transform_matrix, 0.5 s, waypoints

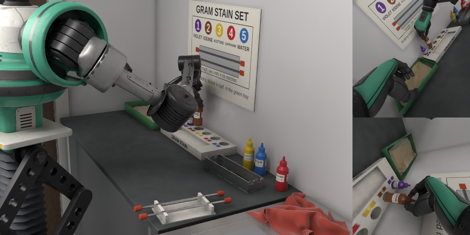R 625 -95 975, 54 -19 -82, 33 94 -1, 6, tips 17 32 125, 17 60 126, 7 45 63, -10 43 56, -22 42 50. L 517 211 1016, 16 -18 -97, -67 70 -24, 34, tips 15 -23 124, 21 -72 125, 4 -72 125, -13 -72 122, -27 -74 109. Base. Camera -574 -1107 1422, 70 65 -31, 69 -73 1
right matrix: -0.777 0.328 0.538 0.625 0.266 0.945 -0.191 -0.095 -0.571 -0.005 -0.821 0.975; gripper: 0.006; thumb: 0.017 0.032 0.125; index: 0.017 0.060 0.126; middle: 0.007 0.045 0.063; ring: -0.010 0.043 0.056; little: -0.022 0.042 0.050
left matrix: -0.720 -0.675 0.163 0.517 -0.694 0.697 -0.177 0.211 0.006 -0.241 -0.970 1.016; gripper: 0.034; thumb: 0.015 -0.023 0.124; index: 0.021 -0.072 0.125; middle: 0.004 -0.072 0.125; ring: -0.013 -0.072 0.122; little: -0.027 -0.074 0.109
base: 0.000 0.000 0.000

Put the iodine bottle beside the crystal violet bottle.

right matrix: -0.775 0.327 0.541 0.629 0.266 0.945 -0.190 -0.091 -0.574 -0.003 -0.819 0.974; gripper: 0.000; thumb: 0.018 0.047 0.120; index: 0.018 0.045 0.121; ring: -0.010 0.043 0.055; little: -0.021 0.041 0.051
left matrix: -0.720 -0.675 0.163 0.517 -0.694 0.697 -0.178 0.211 0.006 -0.242 -0.970 1.016
